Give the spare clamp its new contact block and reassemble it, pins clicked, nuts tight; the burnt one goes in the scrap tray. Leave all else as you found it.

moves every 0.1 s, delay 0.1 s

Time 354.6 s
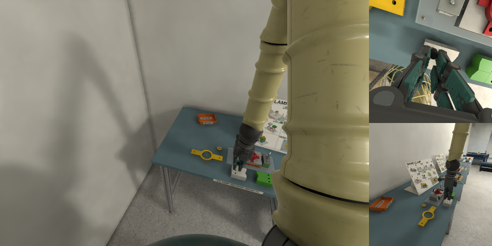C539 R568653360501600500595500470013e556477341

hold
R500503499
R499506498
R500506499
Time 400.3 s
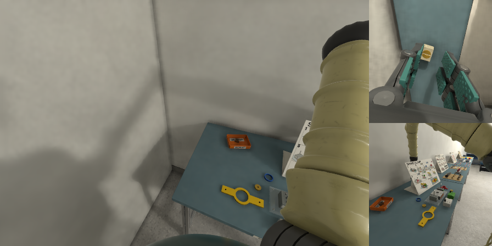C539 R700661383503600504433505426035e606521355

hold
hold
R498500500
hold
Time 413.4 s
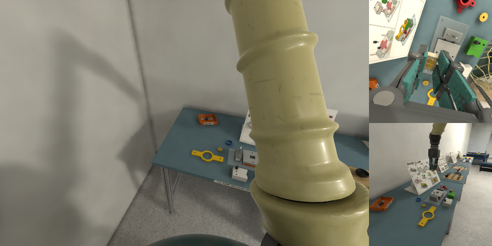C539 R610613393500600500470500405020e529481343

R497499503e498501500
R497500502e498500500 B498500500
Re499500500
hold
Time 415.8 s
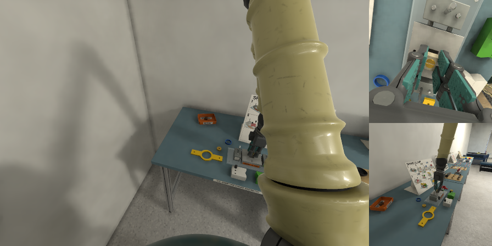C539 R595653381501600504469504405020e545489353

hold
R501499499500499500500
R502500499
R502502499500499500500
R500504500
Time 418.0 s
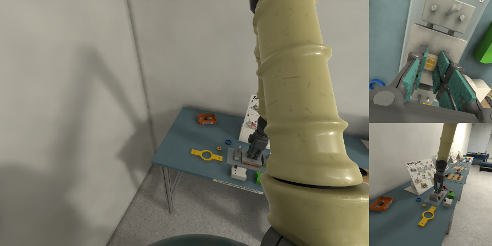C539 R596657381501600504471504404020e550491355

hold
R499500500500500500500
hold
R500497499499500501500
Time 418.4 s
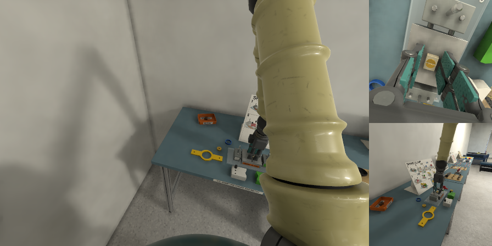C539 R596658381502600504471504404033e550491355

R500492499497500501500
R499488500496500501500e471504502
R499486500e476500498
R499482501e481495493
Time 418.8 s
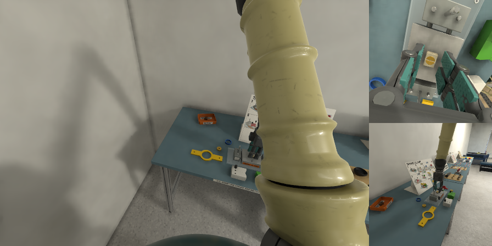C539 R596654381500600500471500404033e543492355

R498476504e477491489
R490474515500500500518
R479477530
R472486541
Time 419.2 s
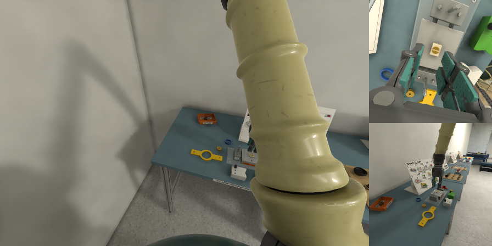C539 R593644386500600500470500404039e533489352

R470499545
R472511546e471526514
R473520544
R475528538
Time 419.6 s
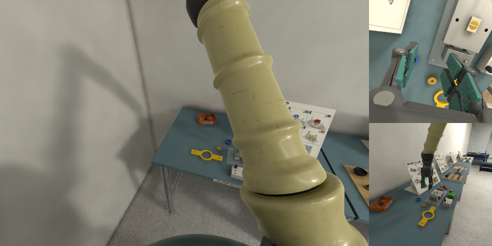C539 R581645404500600499471499404051e517497354

R480534531501501500500
R487533520
R494525510
R498515503
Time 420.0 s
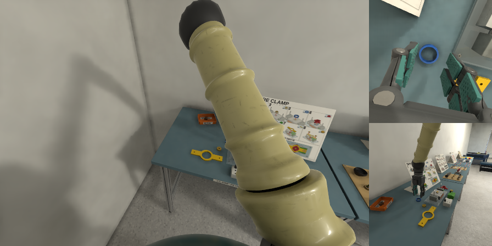C539 R573658416501600499470499405051e513510361

hold
hold
hold
hold
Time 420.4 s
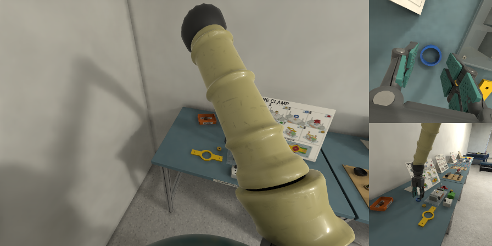C539 R573661416500600500470500405051e514512364

R500508499
R501516499
R501518499e504512508
R500514500e502509506
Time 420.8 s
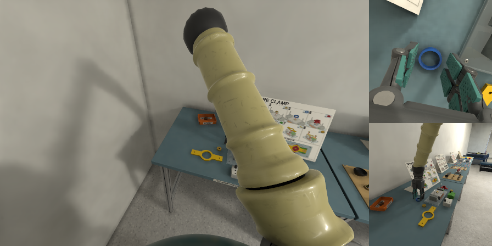C539 R573665416500600500470500405051e516514365

R499507500e502505503
Re501501501
hold
hold
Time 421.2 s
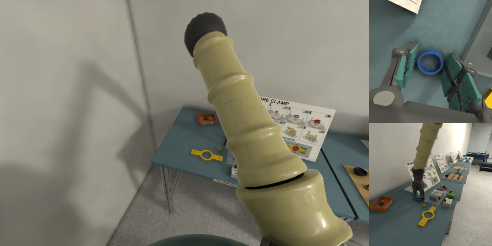C539 R573668416500600500470500405051e516517367

R500500500500500500481
hold
hold
hold
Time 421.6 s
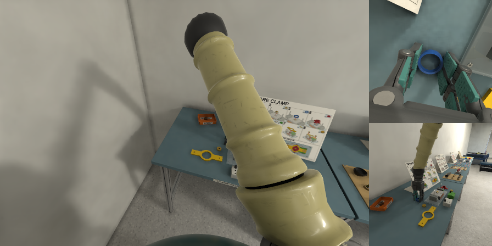C539 R573668416500600500470500405039e516516367

hold
hold
R500497500500500500490
R500492500
R500483499
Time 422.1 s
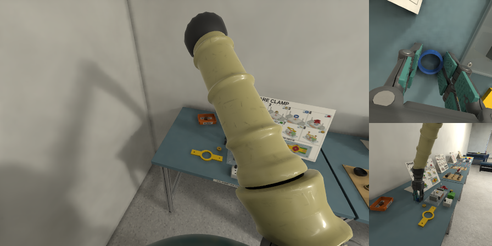C539 R573667416500600500470500405038e516516366

R502476496
R507468487
R512464478e499472481
R518464471e503470480
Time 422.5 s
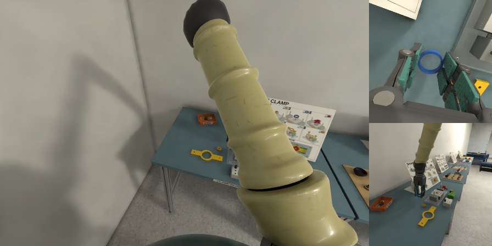C539 R575656413500600500470500405038e516509362

R521468466e508470481
R524474462e514471482
R526481459e518475485
R527491458e523480489
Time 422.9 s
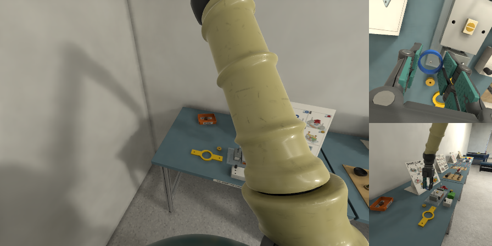C539 R585643398500600501470501405038e520495354

R525502459
R520518467
R514529478
R507527489
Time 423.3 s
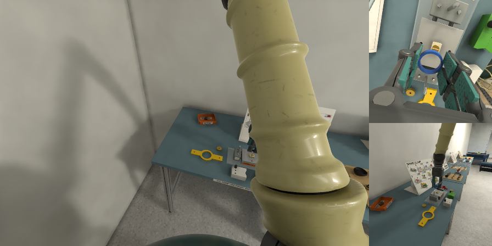C539 R594647383500600500470500405038e533489351

R502518497
R499508499
hold
hold
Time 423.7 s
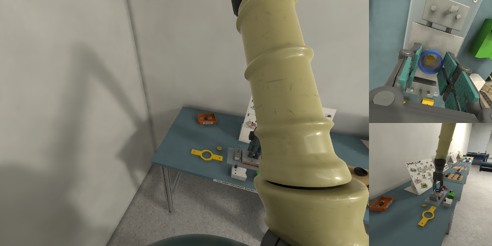C539 R596654381500600500470500405038e541492355

hold
hold
R500502500
R500504500
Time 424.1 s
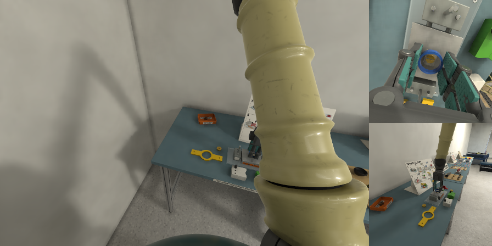C539 R596654381500600500470500405038e541492355

R500504500
R500503500
R499502500
hold
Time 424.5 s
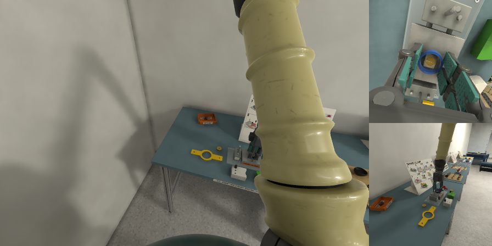C539 R596655381500600500470500405038e542493356

R499501500
hold
R500502500
R500503500
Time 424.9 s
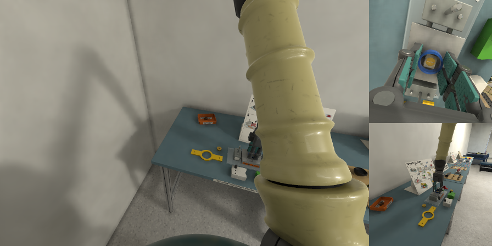C539 R596656381500600500470500405038e543493356

R500504500
R500500500
hold
hold
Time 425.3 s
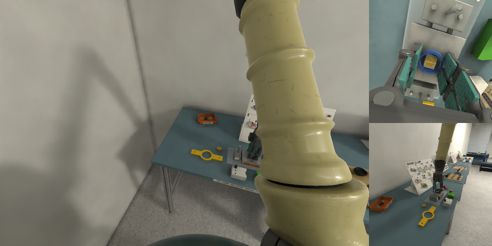C539 R596656381500600500470500405038e543493356

hold
hold
hold
R500496499
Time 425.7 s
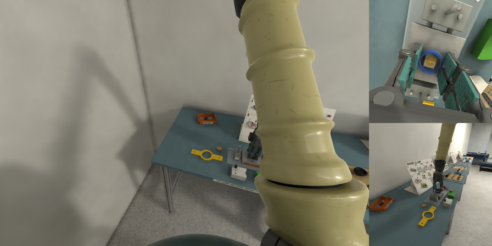C539 R596656381500600500470500405038e543493356

R500493499
R499494499
hold
hold
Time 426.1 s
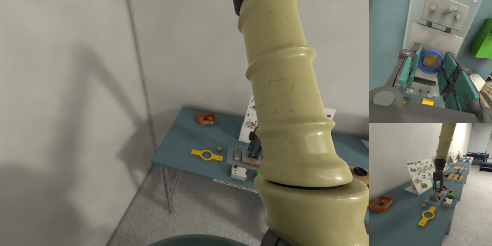C539 R596654381500600500470500405038e542492355

hold
R500501500
R500502500
R500503500
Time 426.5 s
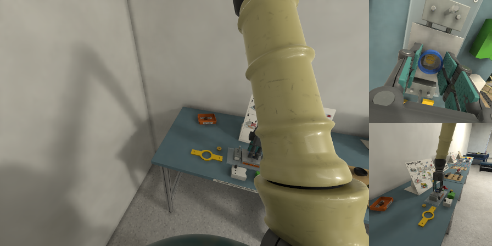C539 R596654381500600500470500405038e542492355

R500503500
R500502500
R499501499
R499501499
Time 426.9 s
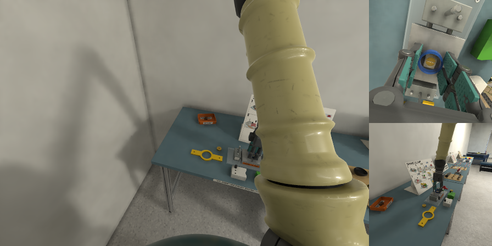C539 R596655381500600500470500405038e543493356

hold
R500502500
R500503500
R500500500
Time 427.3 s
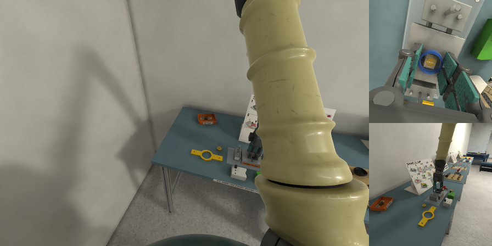C539 R596656381500600500470500405038e543493356

hold
hold
hold
hold
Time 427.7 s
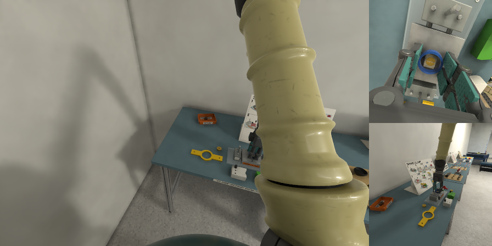C539 R596655381500600500470500405038e543493356

hold
hold
R499497500
R499495500
R499496500
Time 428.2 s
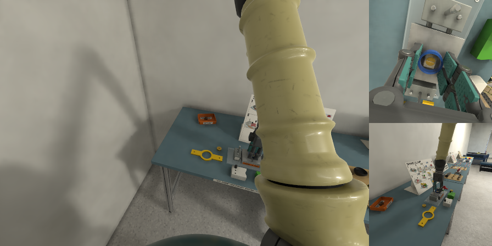C539 R596655381500600500470500405038e543492356

hold
R500499500
hold
hold
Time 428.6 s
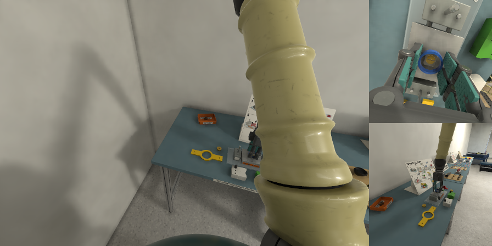C539 R596654381500600500470500405038e542492355

R500501499
R500502499
R500503500
R500503500
